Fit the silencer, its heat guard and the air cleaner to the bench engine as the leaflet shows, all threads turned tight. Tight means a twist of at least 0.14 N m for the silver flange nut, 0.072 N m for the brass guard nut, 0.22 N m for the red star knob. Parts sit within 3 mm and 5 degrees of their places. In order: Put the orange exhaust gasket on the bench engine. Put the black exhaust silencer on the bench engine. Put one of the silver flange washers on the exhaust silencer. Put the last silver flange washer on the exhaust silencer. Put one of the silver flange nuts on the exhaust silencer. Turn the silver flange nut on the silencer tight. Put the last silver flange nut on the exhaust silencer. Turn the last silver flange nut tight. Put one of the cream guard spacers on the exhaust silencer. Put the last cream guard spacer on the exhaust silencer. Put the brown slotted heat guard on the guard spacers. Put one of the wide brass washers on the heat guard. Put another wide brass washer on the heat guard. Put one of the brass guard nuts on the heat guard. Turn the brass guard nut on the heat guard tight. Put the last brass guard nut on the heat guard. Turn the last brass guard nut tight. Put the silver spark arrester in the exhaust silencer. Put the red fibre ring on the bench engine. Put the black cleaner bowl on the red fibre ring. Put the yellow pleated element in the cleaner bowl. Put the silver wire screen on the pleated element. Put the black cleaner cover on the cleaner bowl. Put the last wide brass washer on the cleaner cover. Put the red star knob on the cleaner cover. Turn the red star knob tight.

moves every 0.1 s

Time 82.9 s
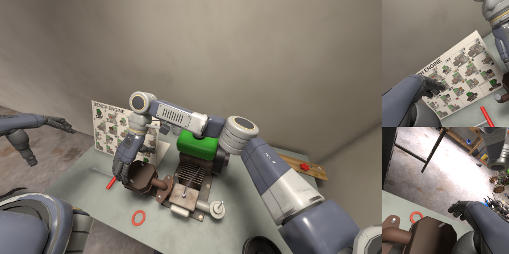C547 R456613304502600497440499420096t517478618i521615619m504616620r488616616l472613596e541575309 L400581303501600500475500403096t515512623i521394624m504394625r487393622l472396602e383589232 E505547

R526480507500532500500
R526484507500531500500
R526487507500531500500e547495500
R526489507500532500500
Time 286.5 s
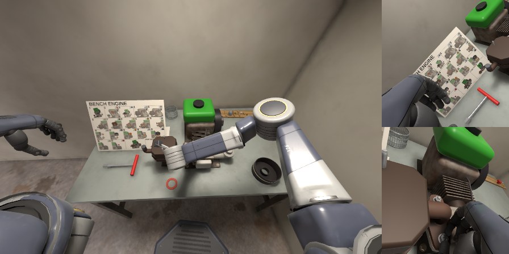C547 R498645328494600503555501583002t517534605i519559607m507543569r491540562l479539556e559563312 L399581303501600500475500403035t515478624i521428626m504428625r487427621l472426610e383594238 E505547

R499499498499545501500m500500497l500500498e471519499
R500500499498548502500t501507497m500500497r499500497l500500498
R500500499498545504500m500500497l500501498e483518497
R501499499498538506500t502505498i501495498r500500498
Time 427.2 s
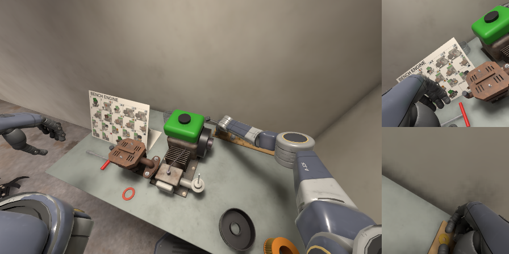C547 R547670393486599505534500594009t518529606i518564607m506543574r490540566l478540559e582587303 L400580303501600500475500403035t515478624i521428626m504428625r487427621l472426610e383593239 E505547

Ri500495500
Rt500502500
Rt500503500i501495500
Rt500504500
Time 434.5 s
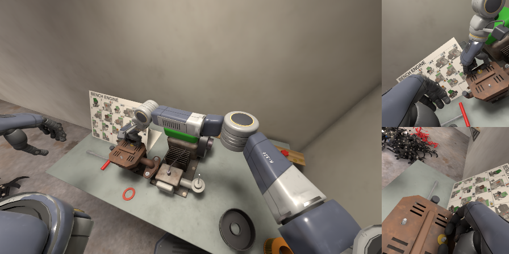C547 R435625335494599487409500542009t518529607i518562609m506544568r490541561l479540555e537572308 L400580303501600500475500403035t515478624i521428626m504428625r487427621l472426610e384593239 E505547

Rt500501500m500500505
Ri500501499m500500505r500500502
Rt500501500m500500504r500500502l500500502
Rr500500502
Rr500500502
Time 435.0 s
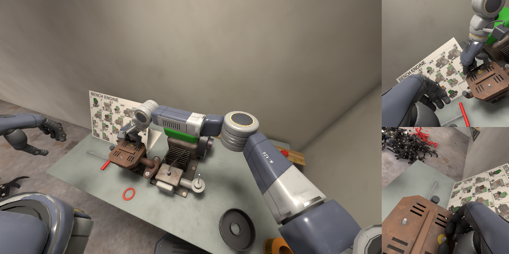C547 R435625335494599487409500542008t518531606i518564608m506543574r490541564l478540558e537572308 L400580303501600500475500403035t515478624i521428626m504428625r487427621l472426610e384593239 E505547

R501497499l501500501
R503487503500501500500r500499501
R508475509501503500500t499495500i499504500r500499501
R518468518501505500500t499494500i499505500l500499501e513482504
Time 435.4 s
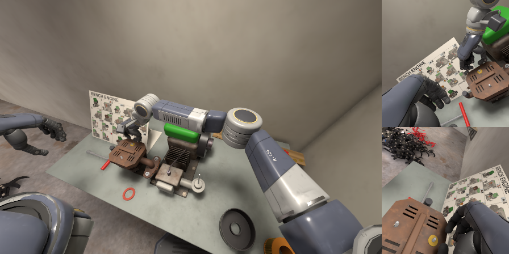C547 R437618338494599488410500544011t517529606i517566608m506543574r490540565l479540559e538569309 L400580303501600500475500403035t515478624i521428626m504428625r487427621l472426610e384593239 E505547

R529468523501506499500e520480505
R538472524501507499500t500498500e528482504
R544478520501508499500
R548484518501509499500
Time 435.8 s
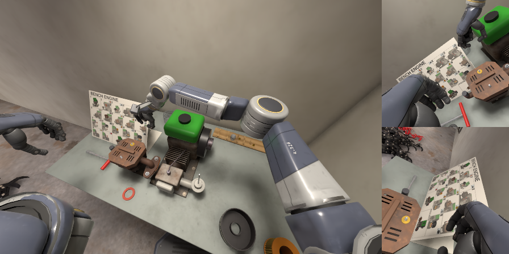C547 R454606349494599491416500555016t517525606i517569608m506543574r490540566l478539560e551561311 L400580303501600500475500403035t515478624i521428626m504428625r487427621l472426610e383593239 E505547

R550488515501509499500
R551491513501509499500e542493497
R552494511501509499500e540490495
R553497510501510499500e541494492
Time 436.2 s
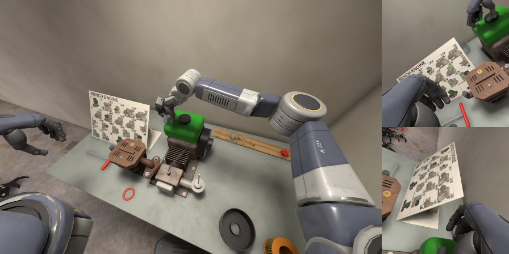C547 R477604355494600493425500566016t517525606i517569608m506543574r490540566l478539560e570557310 L400580303501600500475500403035t515478624i521428626m504428625r487427621l472426610e383593239 E505547

R553499509501510499500e539497490
R553500508501511499500e537497488
R553502506501511498500e537497485
R553503505501511498500e534497484
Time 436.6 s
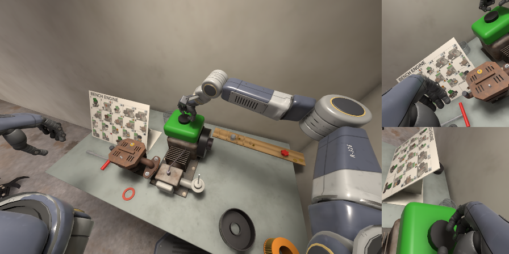C547 R500604359495600496437500578016t517525606i517569608m506543574r490540566l478539560e587556304 L400580303501600500475500403035t515478624i521428626m504428625r487427621l472426610e383593239 E505547

R553504505501511498500e533498482
R553506504501511498500e530496481
R553507503501512498500
R553507503501512498500
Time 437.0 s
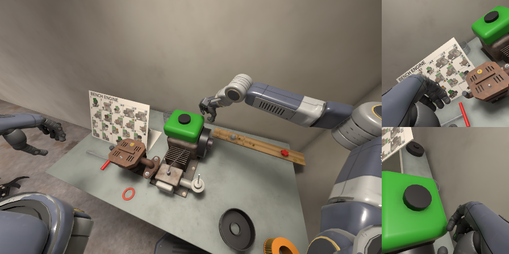C547 R524607361497600499452499588016t517525606i517569608m506543574r490540566l478539560e602555295 L400580303501600500475500403035t515478624i521428626m504428625r487427621l472426610e383593239 E505547

R553508502500512498500e525500478
R553509501500512498500e523500478
R552509501501512498500e521502478
R552510501501512498500e519502478
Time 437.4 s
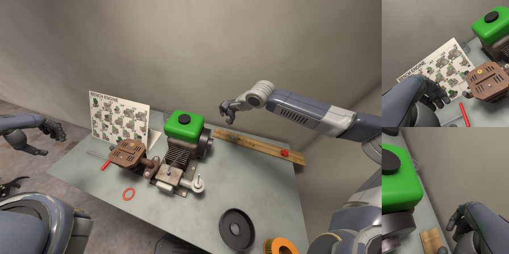C547 R547611362500600500469500595016t517525606i517569608m506543574r490540566l478539560e613555285 L399580303501600500475500403035t515478624i521428626m504428625r487427621l472426610e383593239 E505547

R552511500500512498500e517500478
R552511500500512498500e516502478
R552512499501513498500e514504479
R551512499501513498500e512505481
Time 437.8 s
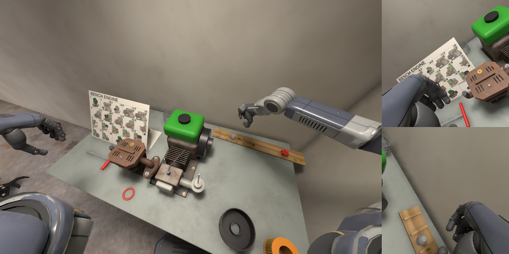C547 R570616362502600501488500599016t517525606i517569608m506543574r490540566l478539560e620556275 L399580303501600500475500403035t515478624i521428626m504428625r487427621l472426610e383593239 E505547

R551513498500512498500e511504481
R552514497500512498500e509504483
R551515497500512497500e508505484
R550515497500512497500e507506485
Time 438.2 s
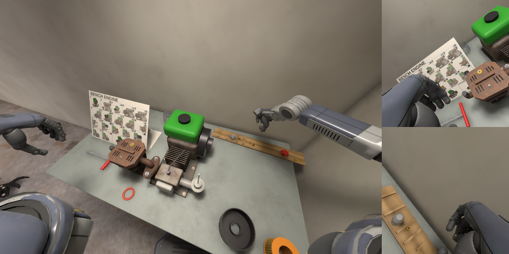C547 R590622362505600500505500600016t517525606i517569608m506543574r490540566l478539560e624558267 L399580303501600500475500403035t515478624i521428626m504428625r487427621l472426610e383593239 E505547

R550515496500511498500e506509487
R551516495500511498500e505508488
R550517494500511498500e504508490
R549518493500511498500e504509491
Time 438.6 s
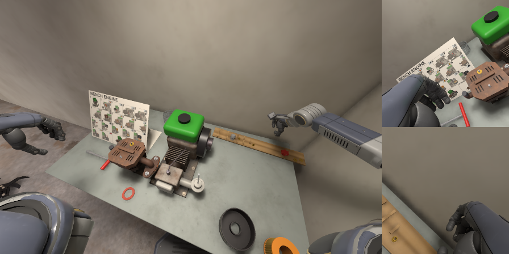C547 R616630360508600498524500597016t517525606i517569608m506543574r490540566l478539560e627562261 L399579303501600500475500403035t515478624i521428626m504428625r487427621l472426610e383593239 E505547

R549518492500511498500e502510492 Le500499500
R548520491499510498500e502512493
R547521490499510498500e501512494
R546522488500510499500e501513494
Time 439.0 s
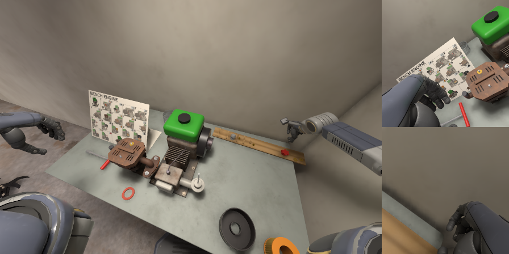C547 R637640356510599496539500592016t517525606i517569608m506543574r490540566l478539560e628567258 L399579303501600500475500403035t515478624i521428626m504428625r487427621l472426610e382593239 E505547

R545523486500509499500e500513495
R543526483500509498500e500514495
R540527480500508498500
R533530476499507499500
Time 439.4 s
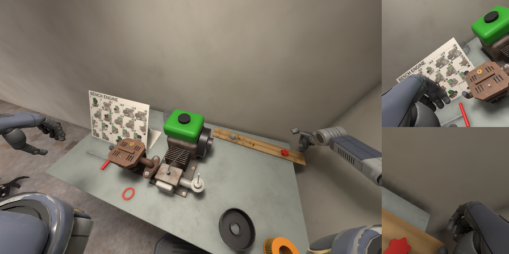C547 R656652348511599494551500586016t517525606i517569608m506543574r490540566l478539560e628573255 L399579303501600500475500403035t515478624i521428626m504428625r487427621l472426610e383593239 E505547

R525529474499507499500
R513526474500506498500
R503519478500504499500
R499509487
